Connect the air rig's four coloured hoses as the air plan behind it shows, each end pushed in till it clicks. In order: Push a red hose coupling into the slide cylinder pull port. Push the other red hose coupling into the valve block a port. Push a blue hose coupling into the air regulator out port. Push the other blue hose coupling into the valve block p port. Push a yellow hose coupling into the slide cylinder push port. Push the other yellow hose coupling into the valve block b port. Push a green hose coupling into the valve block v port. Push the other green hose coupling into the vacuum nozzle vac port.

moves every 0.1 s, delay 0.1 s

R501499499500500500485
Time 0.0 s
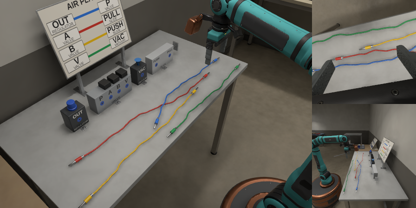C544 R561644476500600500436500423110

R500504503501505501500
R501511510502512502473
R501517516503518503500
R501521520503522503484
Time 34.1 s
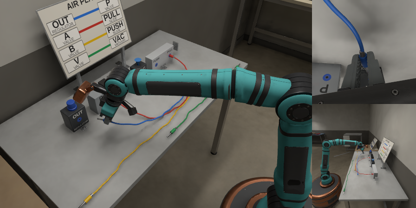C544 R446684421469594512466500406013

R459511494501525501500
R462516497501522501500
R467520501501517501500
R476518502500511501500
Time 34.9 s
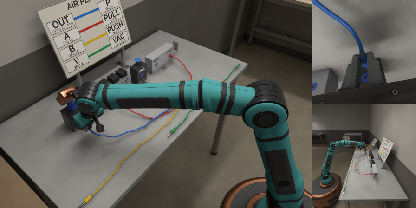C544 R428693420473594522437500423013

hold
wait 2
R502499504
R502499507
R502499509
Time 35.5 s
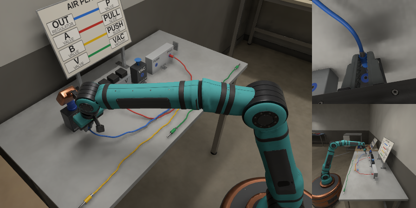C544 R428693420473594522437500423013

R501499509
R498499508
R496498508
R494498507
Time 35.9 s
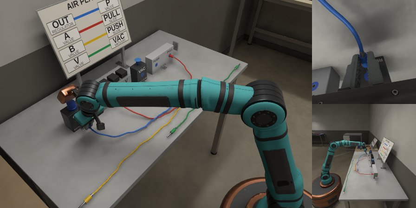C544 R427693423473594522437500423013

R493498508
R492498508
R491499509
R491499509
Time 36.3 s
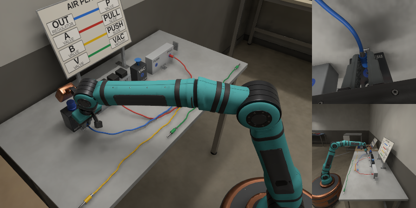C544 R424693426473594522437500423013

R491499509
R491499509
R489499510
R490499509
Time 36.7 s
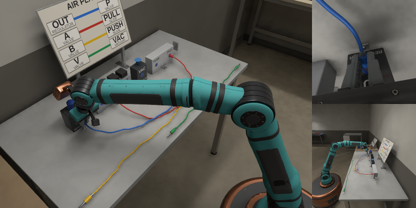C544 R422693428474594522437500423013

R489499510
R491499508
hold
hold
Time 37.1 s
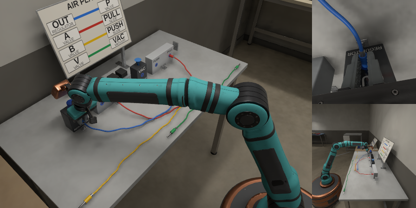C544 R420693430475595521437500423013

hold
R499499501
R501499499
R502499499502499502500
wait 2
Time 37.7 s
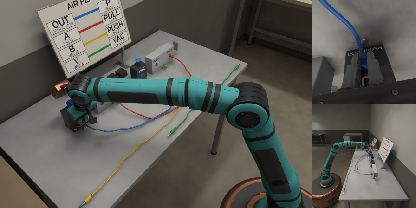C544 R420693430474594521437500423013

hold
R502498500500500501520
hold
hold
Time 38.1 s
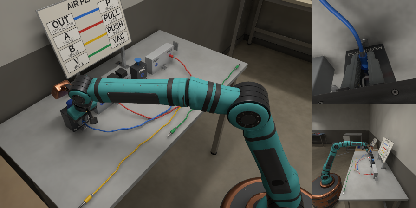C544 R420693430474594522437500422025

hold
R501498499
hold
hold
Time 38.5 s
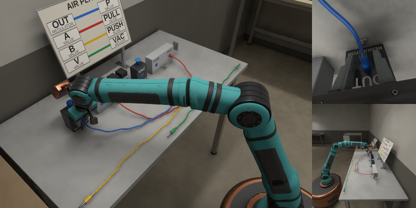C544 R420693429473594522437500422033

hold
hold
hold
hold
R502498501
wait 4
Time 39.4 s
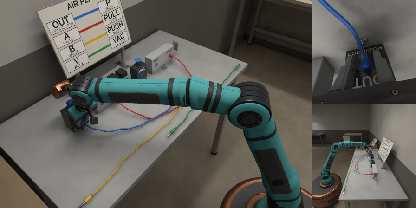C544 R420693430473594522437500422033

R508484497500501500500
R516470496500504500500
R532462502500510500500
R547466511500517500500
R557479522500522499500
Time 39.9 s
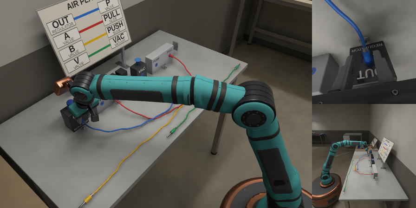C544 R425685429474594523432500426033

R563490529500525499500
R564498534500526499500
R565502536500526499500
R566504537500526499500
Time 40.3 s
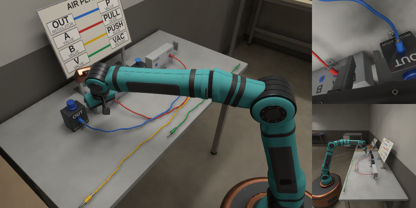C544 R442682437481594528417500444033

R566504537499526499500
R566504537499527500500
R566504537500527500500
R566505537500526499500
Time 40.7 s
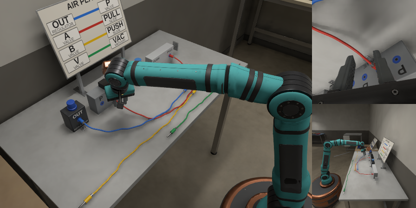C544 R462683448489594531405499469033

R566505537500526499500
R566505537500526499500
R566504537500526499500
R566504537499526499500
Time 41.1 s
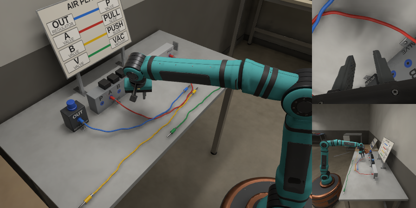C544 R485685461500595533400499501033

R566505537499526499500
R565505537499526500500
R565505536500526500500
R565504536500526500500
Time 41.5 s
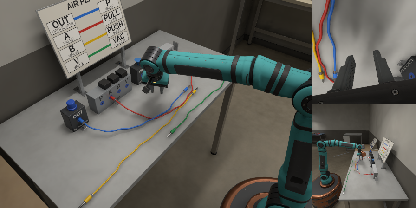C544 R505687473509595530404499529033

R565504535500526499500
R558504533500523499500
R549503527500520499500
R533502518500513499500
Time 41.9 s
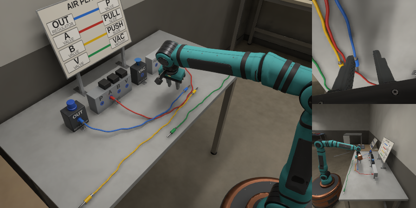C544 R522689483515595527414499551033

hold
hold
R503499501500501500500
hold
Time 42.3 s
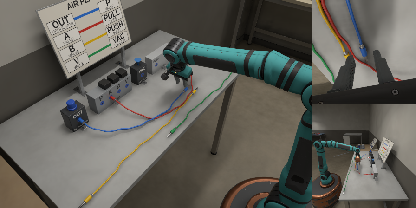C544 R530689487519595525420500560033

hold
R508508507500499500494
R513518513500498500500
R516529515
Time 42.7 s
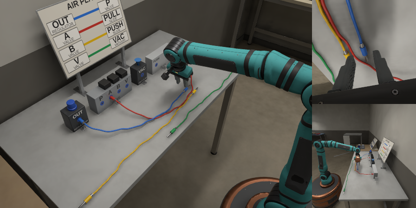C544 R531690488519595525420500561027

R513533513500498500500
R509530509
R506524505
R503514502
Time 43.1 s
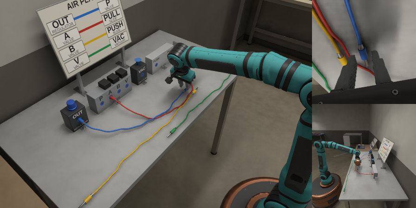C544 R535699492518595525419500559027

hold
R501502500
hold
hold
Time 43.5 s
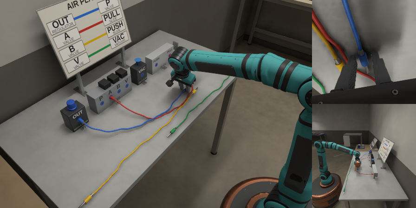C544 R536703493518595525419500559027

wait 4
R500499499
hold
hold
R500499499500500500473
hold
hold
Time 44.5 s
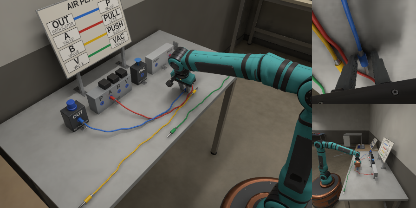C544 R535704493518595525419500559015

hold
R499491498500498500500
R496476496500495500500
R490462493501489500500
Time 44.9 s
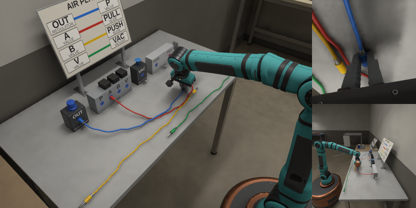C544 R535702493518595525418500557012

R482453488501483500500
R472455482500479500500
R463463476500476500500
R455475471500475501500
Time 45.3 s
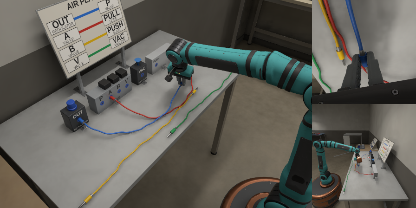C544 R527688488513595529408501539012

R450486468500474501500
R448493466500475501500
R447497465499475501500
R447498465499475501500
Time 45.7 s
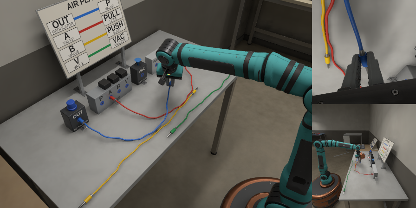C544 R513685479505595531401501516012

R447498465499474501500
R447498465500474501500
R447499465500474501500
R446499465500474501500
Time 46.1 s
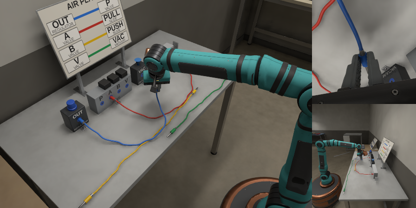C544 R496684468497595531401501488012

R446499466499474500500
R447499466499475500500
R447498466499475501500
R447499466499475501500
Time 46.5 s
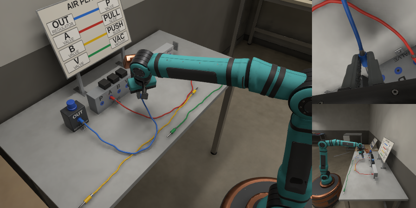C544 R479684458489595529408501460012

R447500467500474501500
R446505470499474501500
R445512475499474501500
R449518483499478501500
